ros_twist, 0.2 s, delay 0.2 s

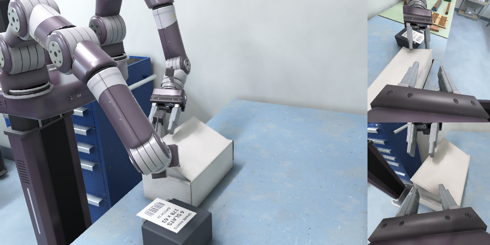R 451 -157 136, -34 77 -54, 89 44 7, 50. L 395 -58 176, 12 -81 -58, -99 -15 0, 50. Base. Camera 852 -823 571, -41 82 -40, 90 43 -5

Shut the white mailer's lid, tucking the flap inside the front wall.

right_twist: {linear: {x: 0.027, y: -0.145, z: 0.062}, angular: {x: 0.03, y: 0.06, z: -0.09}}
right_gripper: {position: 0.050}
left_twist: {linear: {x: -0.025, y: 0.007, z: -0.088}, angular: {x: 0.00, y: 0.00, z: -0.23}}
left_gripper: {position: 0.050}
cmd_vel: {linear: {x: 0.000, y: 0.000}, angular: {z: 0.00}}
